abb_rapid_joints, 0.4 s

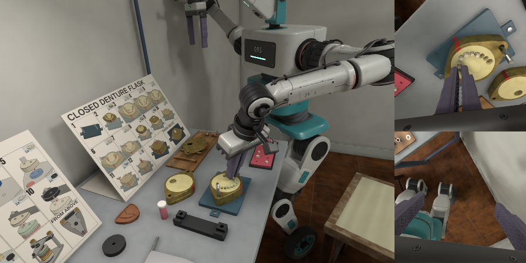R joints 158 48 -114 106 -41 106 -124, 310 -230 336, 0 0 -100, 0 -100 0, 128. L joints 112 64 -120 84 119 -74 112, 500 361 60, 6 -33 -94, 99 17 0, 6. Torso joints 318. Base. Camera 786 852 497, -32 -83 -46, -91 41 -9
T_ROB_R: MoveAbsJ [157.7,47.8,-113.7,106.2,-40.5,106.4,-123.8], vmax, fine, tool0;
T_ROB_R: g_MoveTo 128.0;
T_ROB_L: MoveAbsJ [112.5,63.9,-119.7,83.6,119.2,-73.7,112.1], vmax, fine, tool0;
T_ROB_L: g_MoveTo 5.8;
Set_torso [318.3];
Set_base [0.0,0.0,0.0];

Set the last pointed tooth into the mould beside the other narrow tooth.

T_ROB_L: MoveAbsJ [111.8,63.9,-119.6,83.1,119.6,-73.5,111.6], vmax, fine, tool0;
T_ROB_L: g_MoveTo 15.8;
